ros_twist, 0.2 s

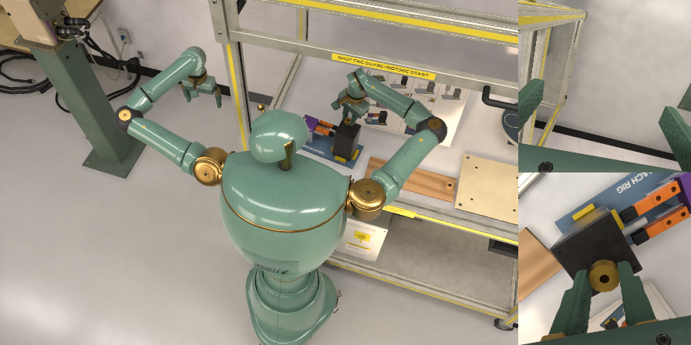R 458 -130 202, 0 7 -100, 50 87 6, 26. L 351 396 289, 0 0 -100, 0 100 0, 110. Base. Camera -640 -198 1539, 50 21 -84, 28 -96 -7

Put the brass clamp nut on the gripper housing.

right_twist: {linear: {x: 0.053, y: 0.264, z: -0.045}, angular: {x: -0.11, y: -0.06, z: 0.98}}
right_gripper: {position: 0.016}
left_twist: {linear: {x: 0.000, y: 0.000, z: 0.000}, angular: {x: 0.00, y: 0.00, z: 0.00}}
left_gripper: {position: 0.110}
cmd_vel: {linear: {x: 0.000, y: 0.000}, angular: {z: 0.00}}
